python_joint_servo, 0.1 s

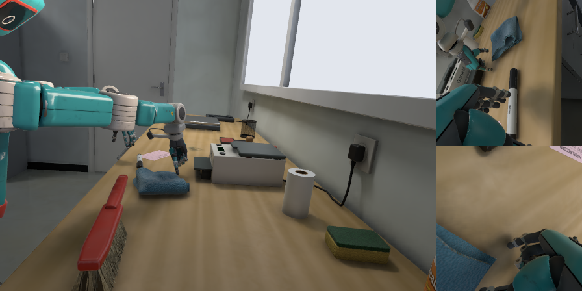R joints 90 3 -88 22 78 -77 -28, 473 -117 28, -25 -52 -82, 63 55 -54, 35, tips 10 1 82, 10 62 83, 4 29 49, -6 27 44, -14 26 39. L joints 86 32 -73 52 111 -79 -69, 440 126 63, 0 0 -100, -9 100 0, 63, tips 10 8 81, 14 -68 82, 3 -70 83, -9 -70 81, -18 -67 68. Torso joints 324. Camera -61 -677 287, 77 60 -22, 63 -77 9
right.servo_j([1.577, 0.046, -1.537, 0.378, 1.365, -1.343, -0.493])
right.gripper.move(0.035)
right.move_thumb(0.010, 0.001, 0.082)
right.move_index(0.010, 0.062, 0.083)
right.move_middle(0.004, 0.029, 0.049)
right.move_ring(-0.006, 0.027, 0.044)
right.move_little(-0.014, 0.026, 0.039)
left.servo_j([1.494, 0.560, -1.280, 0.913, 1.932, -1.374, -1.202])
left.gripper.move(0.063)
left.move_thumb(0.010, 0.008, 0.081)
left.move_index(0.014, -0.068, 0.082)
left.move_middle(0.003, -0.070, 0.083)
left.move_ring(-0.009, -0.070, 0.081)
left.move_little(-0.018, -0.067, 0.068)
torso.move(0.324)

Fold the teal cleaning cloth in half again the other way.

right.servo_j([1.569, 0.033, -1.482, 0.347, 1.298, -1.378, -0.491])
right.gripper.move(0.036)
right.move_thumb(0.010, 0.000, 0.082)
right.move_index(0.010, 0.063, 0.083)
right.move_ring(-0.006, 0.027, 0.043)
left.servo_j([1.491, 0.559, -1.280, 0.911, 1.932, -1.372, -1.204])
left.move_thumb(0.010, 0.007, 0.081)
left.move_index(0.014, -0.070, 0.082)
left.move_ring(-0.008, -0.070, 0.080)
torso.move(0.325)
